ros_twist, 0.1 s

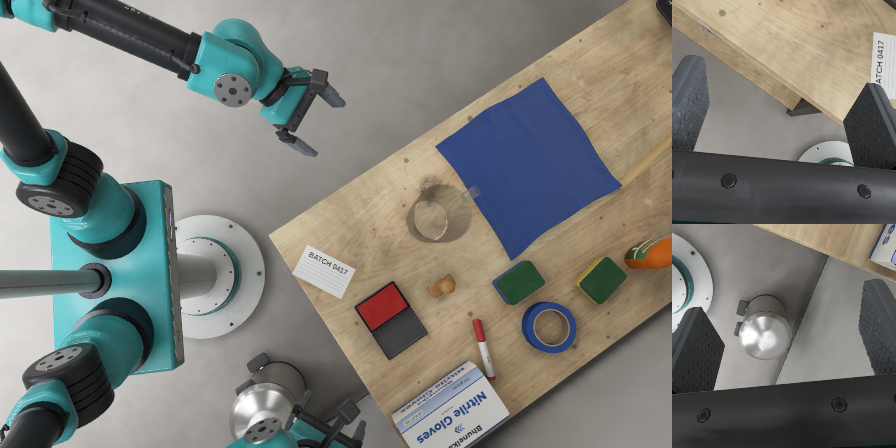R 529 -295 1115, 32 24 -92, 83 -54 15, 94. L 570 216 1143, 63 -44 -64, -58 -82 0, 94. Camera 558 -45 1856, 3 11 -99, 99 -12 1

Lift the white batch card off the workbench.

right_twist: {linear: {x: 0.000, y: 0.000, z: 0.000}, angular: {x: 0.00, y: 0.00, z: 0.00}}
right_gripper: {position: 0.094}
left_twist: {linear: {x: 0.039, y: -0.196, z: -0.097}, angular: {x: -0.20, y: -0.20, z: 0.04}}
left_gripper: {position: 0.094}
